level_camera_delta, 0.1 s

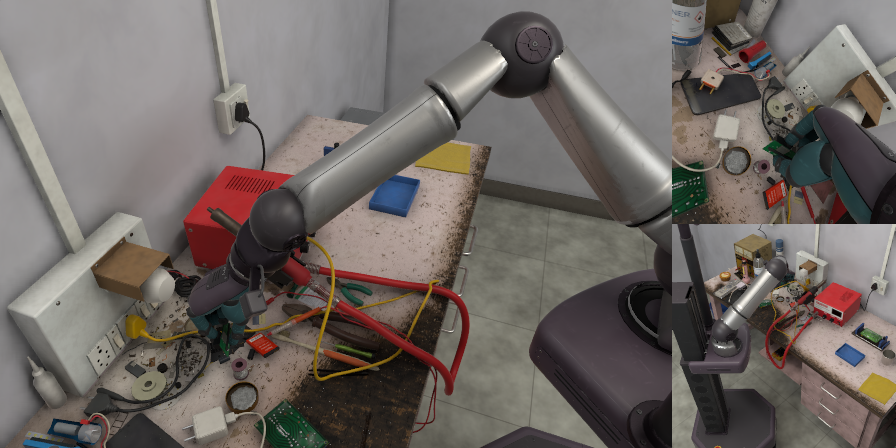R -167 603 463, 9 100 0, -100 9 1, 0, tips 16 39 123, 17 53 124, 6 44 65, -10 42 57, -21 41 52. Camera 721, -1 64 77, 100 1 0

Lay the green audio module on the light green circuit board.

R497456549500503503500t500502499i500497499m500500500r500500500l500500500
